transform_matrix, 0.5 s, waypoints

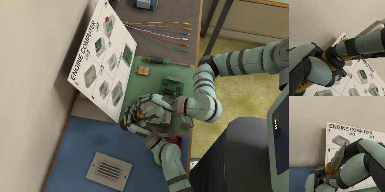R 482 -48 995, 61 33 -72, 74 -58 36, 27, tips 13 19 105, 18 59 105, 3 59 105. L 520 -87 959, 34 -92 20, -92 -37 -14, 0, tips 12 -41 100, 17 -34 102, 3 -37 102. Base. Camera 458 321 1736, 3 -51 -86, -98 -17 6
right matrix: 0.299 0.737 0.607 0.482 0.749 -0.575 0.329 -0.048 0.591 0.356 -0.724 0.995; gripper: 0.027; thumb: 0.013 0.019 0.105; index: 0.018 0.059 0.105; middle: 0.003 0.059 0.105
left matrix: -0.206 -0.919 0.336 0.520 0.137 -0.367 -0.920 -0.087 0.969 -0.143 0.202 0.959; gripper: 0.000; thumb: 0.012 -0.041 0.100; index: 0.017 -0.034 0.102; middle: 0.003 -0.037 0.102
base: 0.000 0.000 0.000

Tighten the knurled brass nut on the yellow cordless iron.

right matrix: 0.236 0.787 0.571 0.482 0.804 -0.488 0.339 -0.047 0.545 0.379 -0.748 0.995; gripper: 0.037; thumb: 0.014 0.015 0.105; index: 0.018 0.064 0.105; middle: 0.003 0.063 0.105
left matrix: -0.205 -0.919 0.337 0.520 0.136 -0.368 -0.920 -0.086 0.969 -0.143 0.200 0.959; thumb: 0.026 -0.069 0.080; index: 0.014 -0.009 0.082; middle: 0.005 -0.028 0.096
